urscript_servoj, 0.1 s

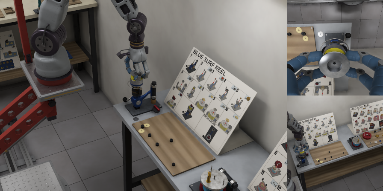R joints 37 16 133 0 31 -126, 553 -228 176, 0 0 -100, 0 100 0, 40, tips 19 -29 131, 18 26 131, -18 26 131, -18 -28 131. Torso joints 481. Base. Camera -119 -1538 1105, 39 72 -58, 88 -47 1
servoj([0.6378, 0.2812, 2.3190, 0.0014, 0.5477, -2.2061])
rq_move(175)
set_thumb([0.019, -0.029, 0.131])
set_index([0.018, 0.026, 0.131])
set_middle([-0.018, 0.026, 0.131])
set_ring([-0.018, -0.028, 0.131])
set_torso([0.481])
set_base([0.000, 0.000, 0.0000])

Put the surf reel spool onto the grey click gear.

servoj([0.6377, 0.2927, 2.3231, 0.0015, 0.5308, -2.2062])
rq_move(205)
set_thumb([0.019, -0.022, 0.128])
set_index([0.019, 0.014, 0.126])
set_middle([-0.017, 0.014, 0.126])
set_ring([-0.017, -0.014, 0.126])
